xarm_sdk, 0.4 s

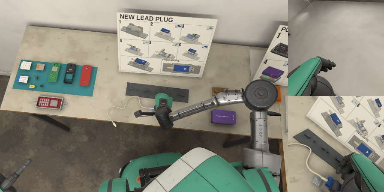R 424 -3 24, 0 0 -100, 97 -23 0, 8, tips 16 31 103, 18 65 108, 7 44 74, -10 40 66, -21 39 60. L 260 548 248, 88 -48 6, -43 -83 -35, 96, tips 15 12 123, 21 -106 124, 4 -106 125, -13 -107 122, -28 -104 102. Camera 166 113 1012, 30 -5 -95, -14 -99 1
right.set_servo_cartesian([423.9, -3.1, 24.1, 179.9, -0.3, 76.5])
right.set_gripper_position(70)
right.move_thumb(16.4, 31.2, 103.4)
right.move_index(18.0, 64.5, 108.2)
right.move_middle(6.7, 43.7, 73.6)
right.move_ring(-10.2, 40.3, 65.7)
right.move_little(-21.1, 38.9, 59.5)
left.set_servo_cartesian([260.4, 547.8, 248.1, -79.7, -69.1, -128.1])
left.set_gripper_position(850)
left.move_thumb(15.0, 12.0, 123.1)
left.move_index(21.1, -105.6, 124.2)
left.move_middle(4.0, -106.2, 125.3)
left.move_ring(-12.6, -106.9, 121.5)
left.move_little(-28.1, -104.4, 102.2)

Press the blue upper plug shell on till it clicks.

right.set_servo_cartesian([423.6, -5.9, 31.8, 180.0, -0.1, 76.3])
right.set_gripper_position(117)
right.move_thumb(20.3, 25.7, 111.0)
right.move_middle(6.7, 43.4, 72.9)
right.move_little(-20.9, 39.3, 58.8)
left.set_servo_cartesian([263.6, 547.7, 247.7, -80.1, -69.2, -127.8])
